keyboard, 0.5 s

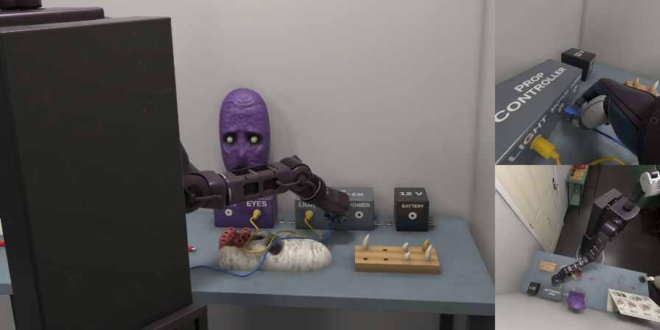R 182 542 1371, 3 84 54, 100 0 -6, 2, tips 13 28 105, 14 48 105, 6 37 55, -8 36 49, -18 34 45. Base. Camera 1390, -1 28 96, 100 5 0

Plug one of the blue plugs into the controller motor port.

> a1 w7 e3 x2 thumb 2 12 -9 index 3 -11 -9 middle 0 0 -2 ring -1 1 -2 little 0 1 -1
